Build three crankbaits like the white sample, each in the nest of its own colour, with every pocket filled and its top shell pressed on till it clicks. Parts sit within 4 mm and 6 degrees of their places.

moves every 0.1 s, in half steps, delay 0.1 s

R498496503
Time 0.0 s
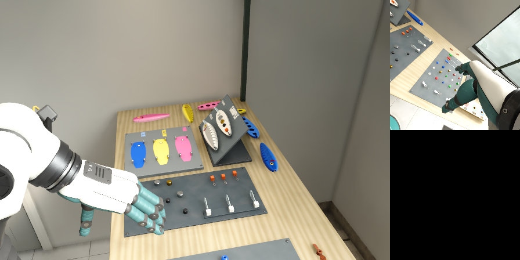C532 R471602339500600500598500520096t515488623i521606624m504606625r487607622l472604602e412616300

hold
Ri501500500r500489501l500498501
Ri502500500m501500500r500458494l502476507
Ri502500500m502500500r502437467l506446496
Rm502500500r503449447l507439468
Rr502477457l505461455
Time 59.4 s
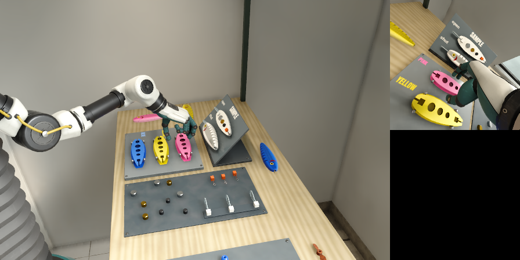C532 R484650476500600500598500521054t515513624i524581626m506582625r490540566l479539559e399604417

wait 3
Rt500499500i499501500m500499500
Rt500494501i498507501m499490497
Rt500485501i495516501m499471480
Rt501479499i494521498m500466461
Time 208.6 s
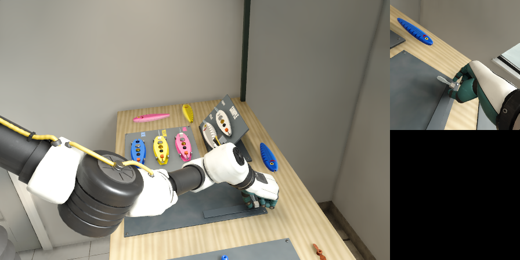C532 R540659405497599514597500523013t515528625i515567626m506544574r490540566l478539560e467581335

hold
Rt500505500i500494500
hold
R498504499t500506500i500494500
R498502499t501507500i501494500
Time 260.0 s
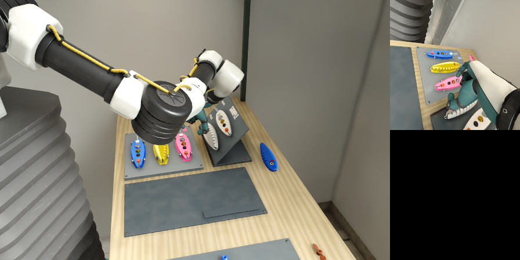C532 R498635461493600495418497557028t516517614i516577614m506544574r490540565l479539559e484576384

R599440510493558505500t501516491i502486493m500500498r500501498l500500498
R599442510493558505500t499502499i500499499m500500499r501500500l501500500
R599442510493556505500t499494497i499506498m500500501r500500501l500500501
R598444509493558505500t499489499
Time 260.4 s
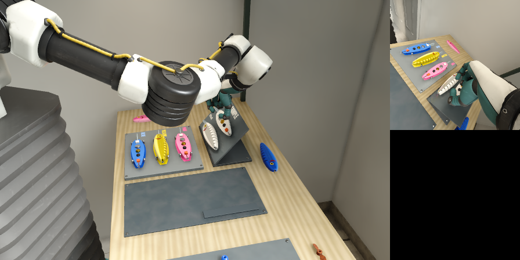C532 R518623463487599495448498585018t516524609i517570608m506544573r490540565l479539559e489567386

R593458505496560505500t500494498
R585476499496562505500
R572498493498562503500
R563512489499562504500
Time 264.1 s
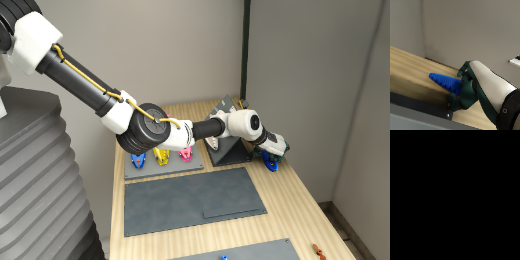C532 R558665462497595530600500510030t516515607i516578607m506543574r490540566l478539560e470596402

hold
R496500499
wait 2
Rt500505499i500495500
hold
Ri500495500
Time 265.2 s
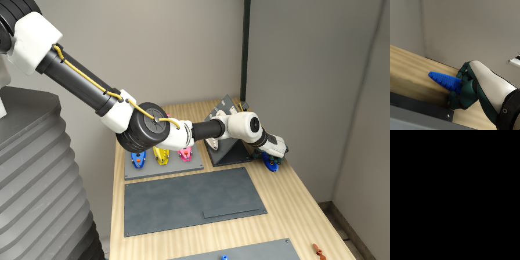C532 R559666462497595530600500510024t516519606i517572608m506543574r490540566l478539560e470596402

Rt500507499i501495498
R497490500m500500497r500500497l501501497
R497474500i501494498m500500497r500500497
R499452502501496498500m500500497l501501498
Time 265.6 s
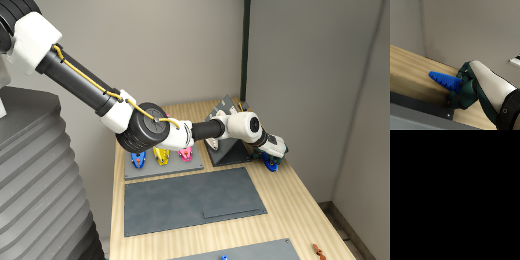C532 R558665462497595530600500510023t516520607i517573607m506543571r490540563l479540557e470595401

R499434502501492498500t500503499i500496499m500500497r500500497l500500498
R496424502500478500500i500497499m500500497l500500498
R495418506499462502500m500501498r500501498l500500498
R493420509499448502500
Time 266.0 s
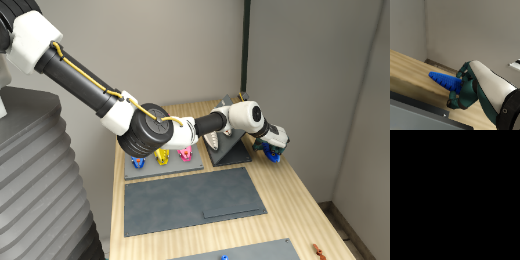C532 R558653462494595530598500519023t516520607i517573608m506543567r490540560l479540554e476589391

R493426512500442500500t500504499i501495499m500501499r500501499l500501499
R491432511500440500500m500500498r500501498l500501499
R491434511502440501500t500505498i501494498m500500498l500501498
R492432514502442501500t500506498m500500498r500501498
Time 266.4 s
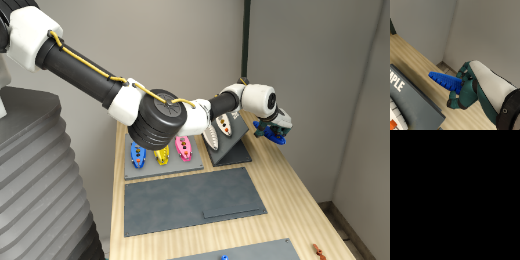C532 R557640464483595525583500555024t516520607i517573608m506544565r490542558l478541553e484577387

R492434514500442500500i501493498
R490434513500442500500m500501499r500501499
R490436513500444500500t500505498i500494498
R490444510500452500500t500506498
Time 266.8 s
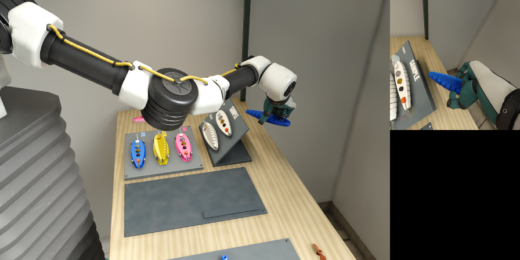C532 R555629466476595517559500580024t516520607i517573608m506545563r490542557l478541552e488571391

R491456508500462500500t500504499i500496499
R492472504499474502500t500502499i500497499m500499501
Rm500499502r500500501l501500501
R493494499m500499503r500499502l501499502
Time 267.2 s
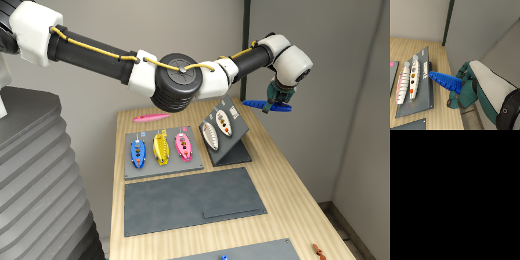C532 R555620468472595510535500593024t516520607i516573608m506545563r490543557l478541551e490568402

hold
hold
hold
hold
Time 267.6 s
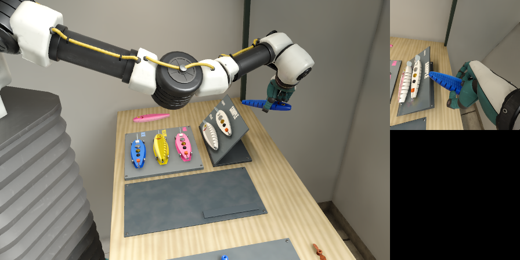C532 R554620468471595510534501594024t516520607i516573608m506544566r490542559l479540553e490568403

hold
hold
R494496498
hold
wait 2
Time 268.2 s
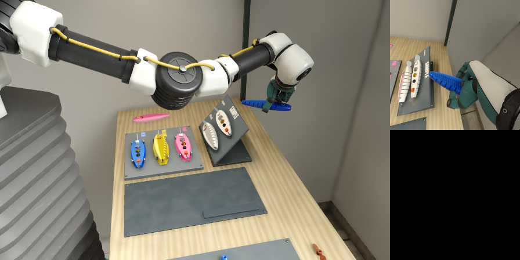C532 R554620468471595510534501594024t516520607i516573608m506544566r490542559l479540553e490568403

B500503505
B500513518
B500527536
B500538551
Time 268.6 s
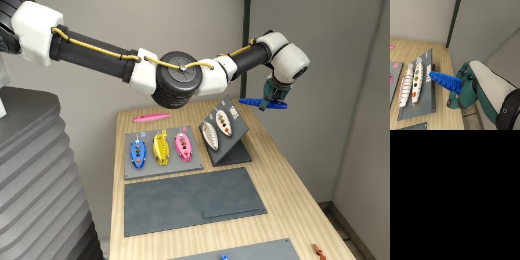C532 R550621474470595509531501595024t516520607i516573608m506544566r490542559l479540553e488568406

B500545560
R487492500 B500547562
B500542556
R500498490 B500532544
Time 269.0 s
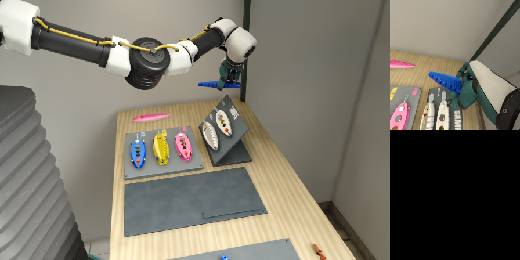C532 R516620511470595503514501599024t516520607i516573608m506544566r490542559l479540553e471568430

R509500489 B500520528
hold
R507500498
hold
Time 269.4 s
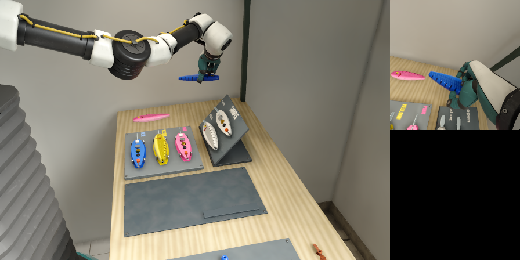C532 R503620522470595501507501600024t517520607i516573608m506544566r490542559l479540553e460568444

hold
R488490503501500498500
hold
hold
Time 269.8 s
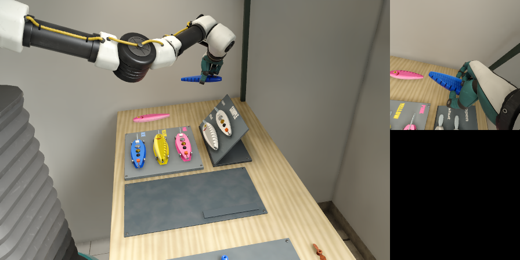C532 R504620522470595502507501600024t517520607i516573608m506544566r490542559l479540553e460568443

hold
hold
hold
hold
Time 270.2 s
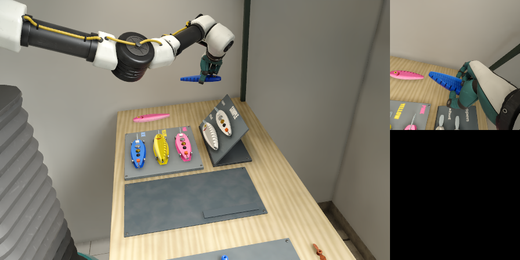C532 R504620522469595502508501600024t517520607i516573608m506544566r490542559l479540553e460568443

R475506480500482500500
R456518459500464500500
R439530441500448500500
R434532435500440500500t500503499i501496499
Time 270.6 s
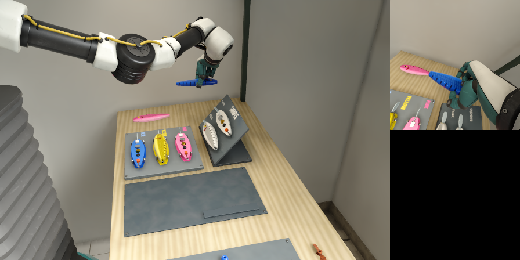C532 R498624516470595495487501599024t517520607i516573608m506544566r490542559l479540553e461569438

R430536431500436500500i501495499
R427536431500436500500t500504499i501495498m500500498r499501499l500501499
R427536431500436500500t500505499i501494498m500501498r499501498
R427534431500436500500i501493498m500501498l500501498
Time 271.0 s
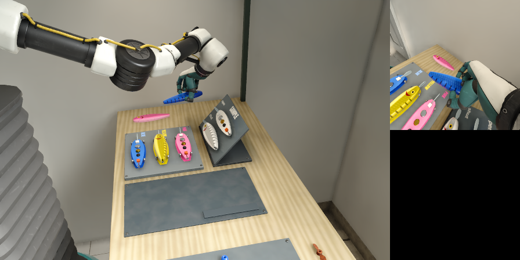C532 R485632502475595483446501584024t517520607i517573608m506544565r490542558l478541553e462570431

R427536431499434502500t500506498m500501498r500501498
R427536431499434502500
R427536431499436502500
R427536431500436500500
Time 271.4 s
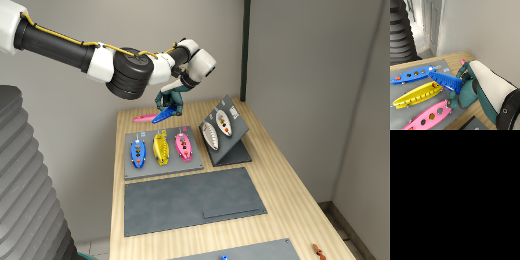C532 R473639490483595475418501557024t516520607i517573608m506545563r490543556l478542551e461573427

R425538430500434500500
R425538430500436500500
R427536431499436502500
R432534435499438502500
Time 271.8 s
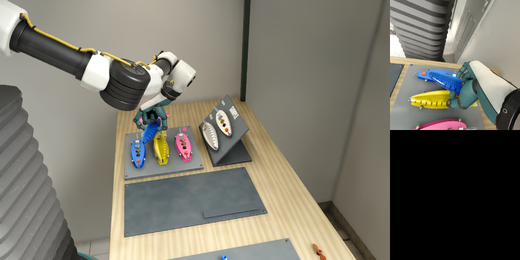C532 R459647476496595470401501516024t516520607i517573608m506545563r490543556l478542551e459577420

R441528445499448502500
R454522458500462500500t500505498i501494498
R475510477500480500500i501495498
Rt500502499i500497499m500499501
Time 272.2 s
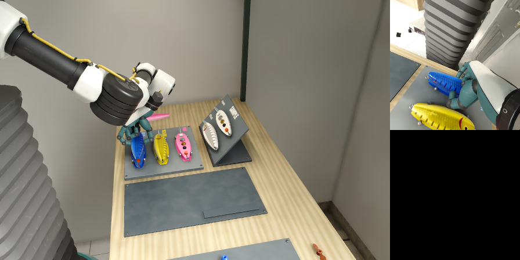C532 R449653466505595471401501484024t517520607i517573608m506545563r490543556l478542551e455583415

Rm500499502r500499502l500499501
Rm500499503l501499502
Rr500499502
hold
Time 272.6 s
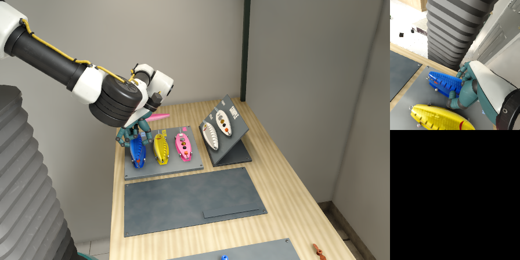C532 R449653465505595470402500482024t517520607i517573608m506544565r490542558l478541553e454584414

hold
R499498502
R499498504
hold
R499498502
hold
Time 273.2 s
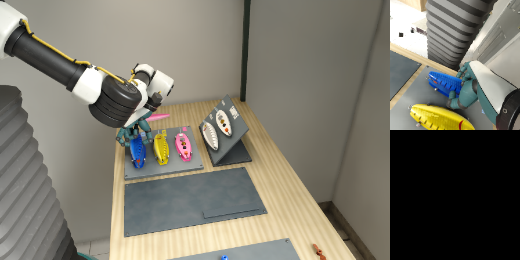C532 R449654466505595471402500483023t517520607i516573608m506544566r490542558l479541553e454584414

hold
R500508500498498499500
R502518501496498499500
R500522500496498499500
R499516502
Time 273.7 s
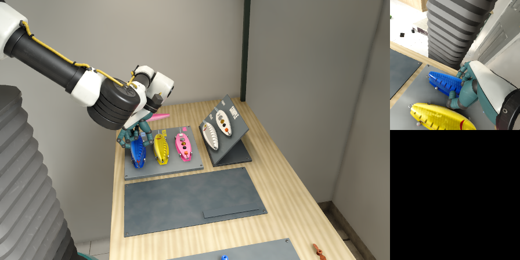C532 R450656465506595469402500482023t517520607i516573608m506544566r490542558l479541553e452587415

R497512500
R497512500
hold
hold
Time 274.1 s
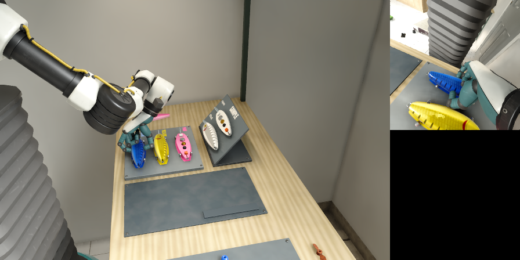C532 R450659466506595468402500481024t517520607i517573608m506544566r490542558l479541553e449591417

Rt499503499i501496499m500500501r500500501
Ri501495498m500500499r500501500
Rt499504499r500501499l500501499
R499498502t499505499i501493498m500501498r500501498
R499498504t499506499m500501498l500501498
R498496506r500500498
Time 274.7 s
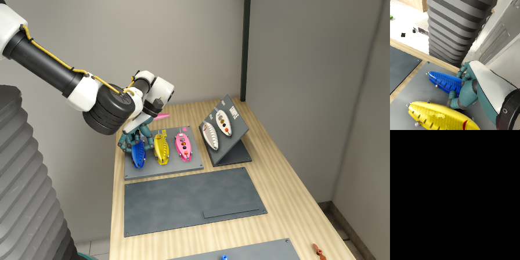C532 R450659466506595469402501481024t517520607i517573607m506545565r490543558l478542552e448591417

R497498508
R498498506m500500499
Rt499505498i501494498
Rt499506498
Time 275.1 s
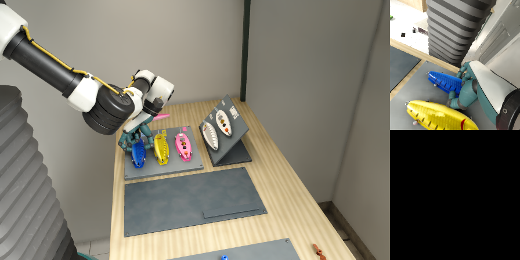C532 R450659467507595469402501481024t517520607i517572607m506545563r490543556l478542551e448592418

hold
R498498499
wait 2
Rt499504499i501496499
hold
Rt499503499i500497499
Rt500501500i500499500
Rt500499500i500501500
Rt499497500i500503500
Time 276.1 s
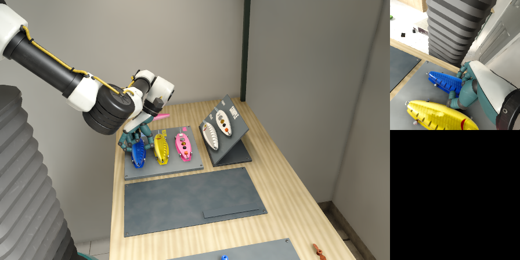C532 R450659467506595469402501481024t517520607i517573608m506545563r490543556l478542551e448591418

Rt498497500
hold
R497494500
R497482500t500499500
